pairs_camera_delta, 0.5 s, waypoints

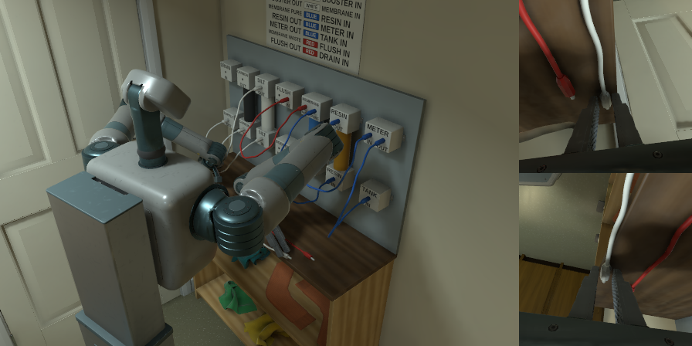R 80 265 1524, 48 88 1, 69 -39 61, 21. L -267 30 1925, -39 41 83, -78 34 -53, 21. Base. Camera 1042, -2 -85 -52

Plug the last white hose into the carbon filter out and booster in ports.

R: position x=+0 y=+2 z=+1 rotation rx=+0.2 ry=+0.1 rz=+0.0 | L: position x=-1 y=+2 z=+1 | base forward=+0 left=+0 turn_left=+0.0
